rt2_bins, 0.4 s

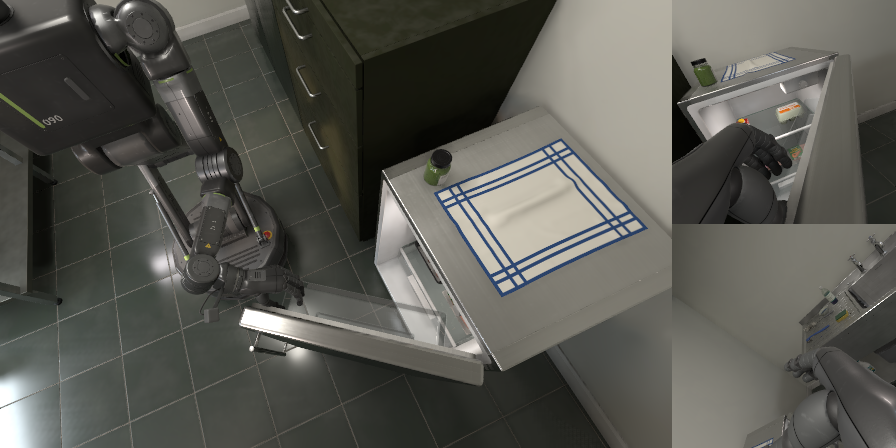R 413 -94 1370, 19 98 -5, 98 -20 -7, 96, tips 15 -12 123, 21 106 124, 4 106 125, -13 107 122, -28 104 102. L 564 253 810, 43 19 -88, -3 -97 -23, 33, tips 14 -23 125, 21 -71 125, 4 -71 125, -12 -71 121, -27 -73 109. Camera 765 356 1587, -41 10 -91, 39 92 -8

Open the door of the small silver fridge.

0 129 127 128 128 128 128 0 128 128 128 128 128 128 128 128 128 128 128 128 128 128 128 160 106 128 127 127 122 167 128 128 128 128 128 128 128 128 128 128 128 128 128 128 128
